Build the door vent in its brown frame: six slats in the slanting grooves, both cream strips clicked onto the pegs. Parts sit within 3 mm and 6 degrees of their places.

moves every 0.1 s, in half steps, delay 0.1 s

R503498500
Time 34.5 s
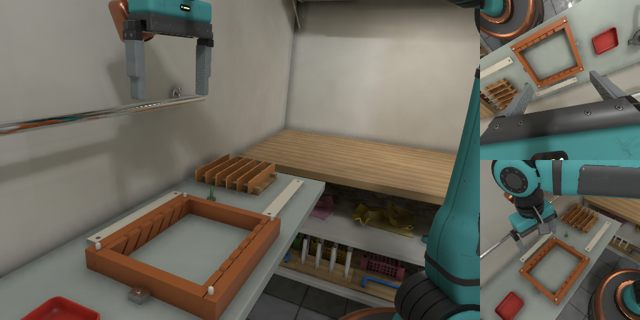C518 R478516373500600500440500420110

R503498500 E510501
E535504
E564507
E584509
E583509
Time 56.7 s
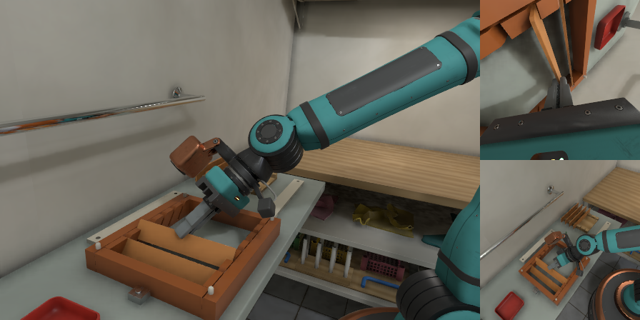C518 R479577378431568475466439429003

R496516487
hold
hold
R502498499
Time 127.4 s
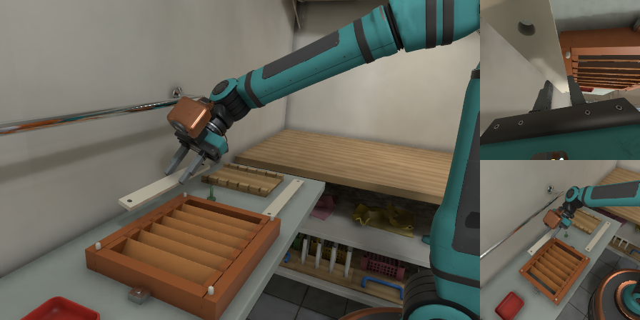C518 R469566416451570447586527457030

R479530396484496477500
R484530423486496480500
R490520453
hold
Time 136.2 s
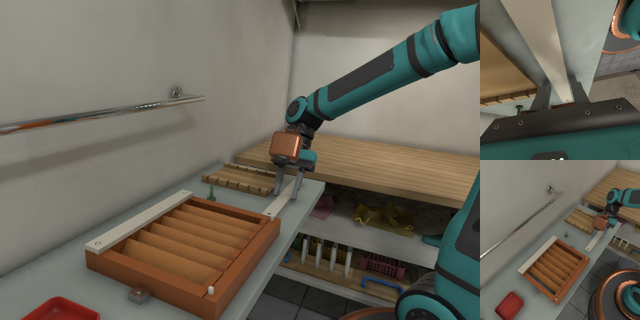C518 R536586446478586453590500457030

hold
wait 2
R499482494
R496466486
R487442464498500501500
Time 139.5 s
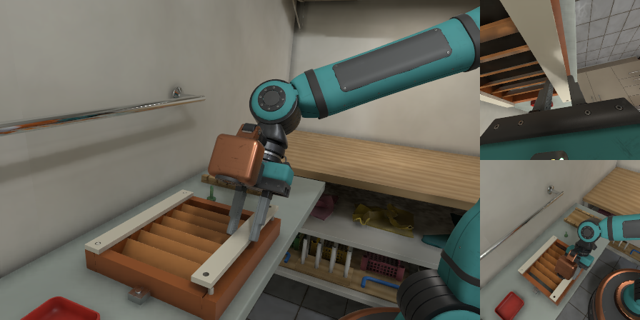C518 R507572371478586453590499457030

R507506497
R504508498
R502510499
R504508498
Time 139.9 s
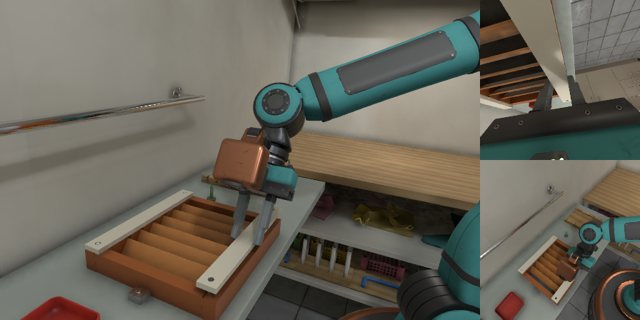C518 R508574371478586454590500457030

R504508498
R502506499
R500506500
R500504500
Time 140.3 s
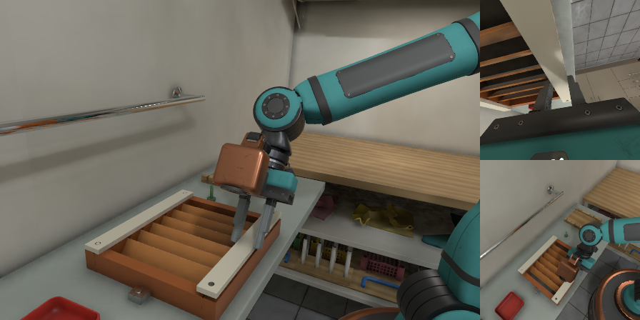C518 R509575371478586454590500457030

R502504499
hold
R502502499
hold
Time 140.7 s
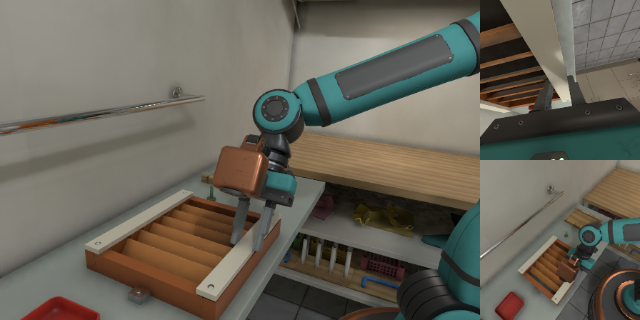C518 R508576371478586454590500457030

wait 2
R502502499
R502506499
R502512499
R502516499
R502522499
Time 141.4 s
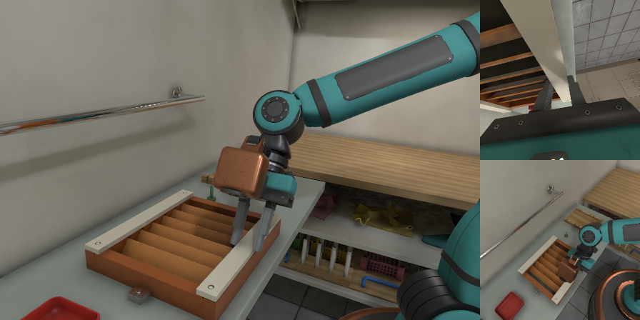C518 R508577371478586453590500457030

R502524499
R502526499
hold
hold
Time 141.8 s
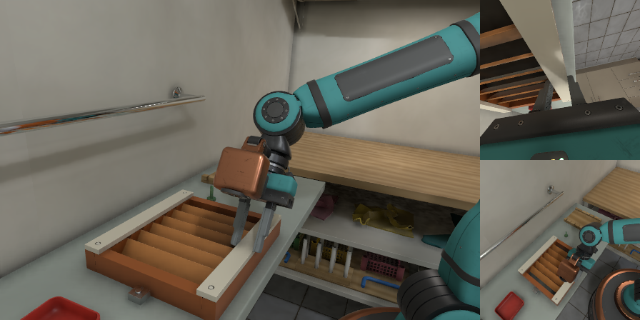C518 R509577371478585453590500457030

R502516499
R502506499
R502500499
R500494500
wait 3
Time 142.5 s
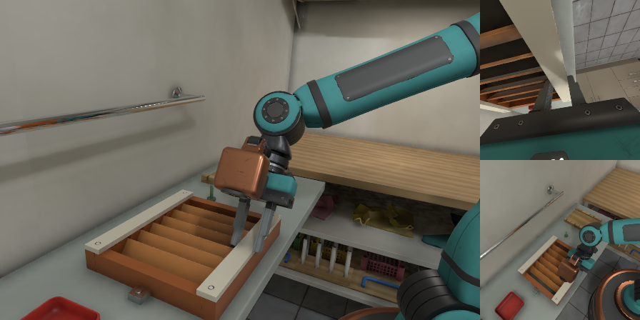C518 R509577371478585453590500457030

R500494500502500499516
hold
hold
R502496499
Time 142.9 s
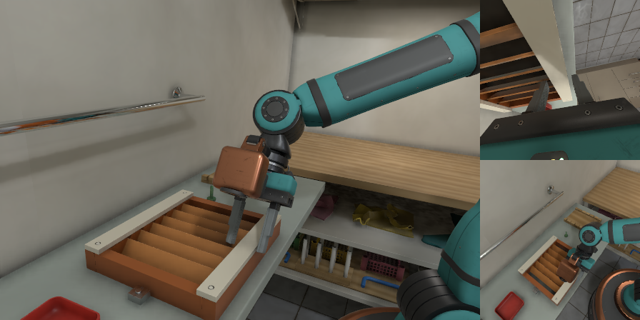C518 R508576371478586453590500457046

hold
hold
R502484499
R504468503
R506448522498500501500
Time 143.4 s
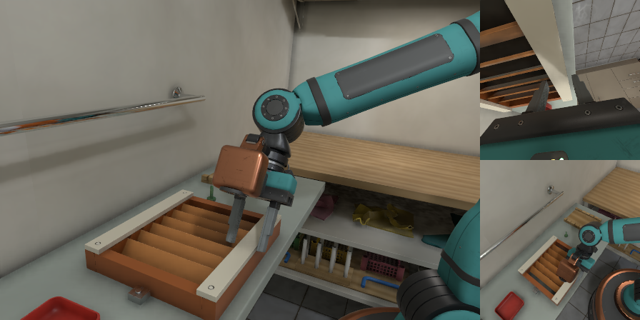C518 R508575371478586454590500457046

R511434546496500502540
R513422569496500502540
R515418584496500502540
R514418586496500502536
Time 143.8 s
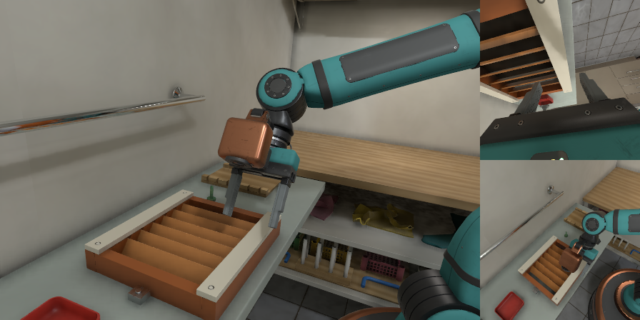C518 R510565378478585452590500457085

R515424584
R512438567498500501500
R511454550
R507474530
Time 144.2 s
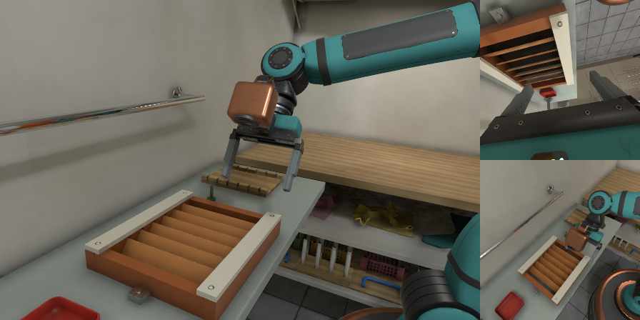C518 R512554391477584451590500457110

hold
R503494505
hold
hold
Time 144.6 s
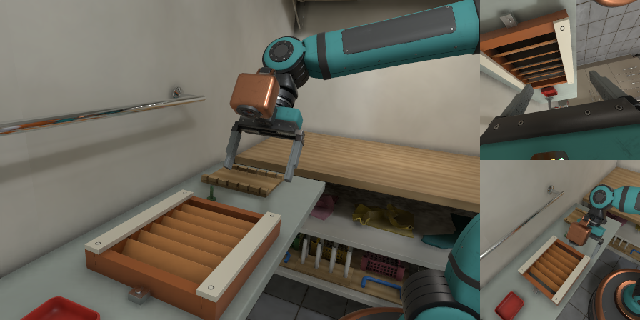C518 R512552393477584451590500457110

hold
hold
hold
hold
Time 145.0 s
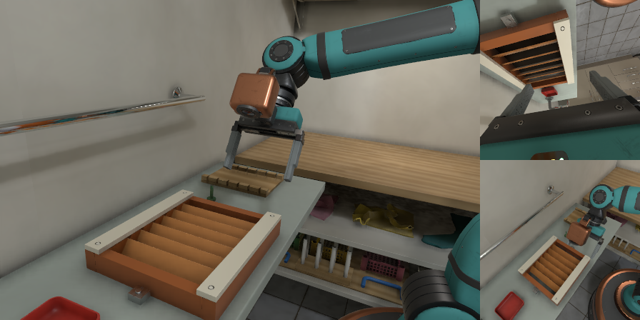C518 R512552393477584451590500457110

hold
hold
hold
hold
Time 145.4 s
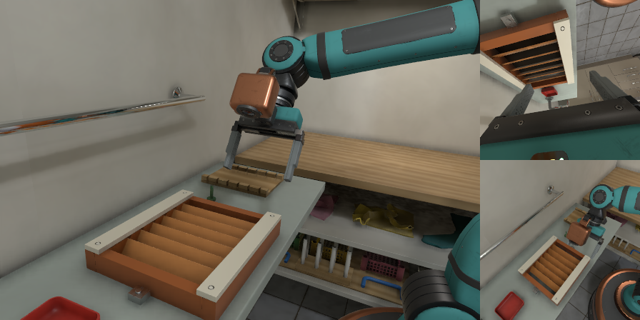C518 R512552393477584451590500457110

done
